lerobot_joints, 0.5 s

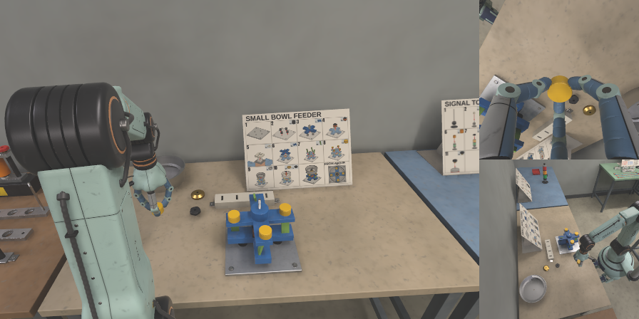R joints -9 -8 119 -1 58 -5, 329 54 176, 1 2 -100, 97 24 1, 27, tips 0 -20 146, 19 12 146, -19 11 146. Torso joints 160. Base. Camera -283 -193 718, 84 0 -54, -3 -100 -5
{"j1.pos": -9.0, "j2.pos": -8.4, "j3.pos": 119.3, "j4.pos": -1.0, "j5.pos": 57.5, "j6.pos": -4.7, "grip.pos": 19, "thumb_x.pos": 0.0, "thumb_y.pos": -20.5, "thumb_z.pos": 146.0, "index_x.pos": 18.9, "index_y.pos": 11.5, "index_z.pos": 146.3, "middle_x.pos": -18.7, "middle_y.pos": 11.1, "middle_z.pos": 146.2, "t1.pos": 160.3, "forward.pos": 0.0, "left.pos": 0.0, "turn_left.pos": 0.0}

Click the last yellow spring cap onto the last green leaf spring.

{"j1.pos": 11.9, "j2.pos": -3.1, "j3.pos": 113.1, "j4.pos": 3.3, "j5.pos": 58.9, "j6.pos": -35.4, "grip.pos": 9, "thumb_x.pos": 0.0, "thumb_y.pos": 6.1, "thumb_z.pos": 130.4, "index_x.pos": -13.1, "index_y.pos": -7.6, "index_z.pos": 122.3, "middle_x.pos": 13.4, "middle_y.pos": -7.9, "middle_z.pos": 122.2, "t1.pos": 160.3, "forward.pos": 0.1, "left.pos": -0.1, "turn_left.pos": 0.0}
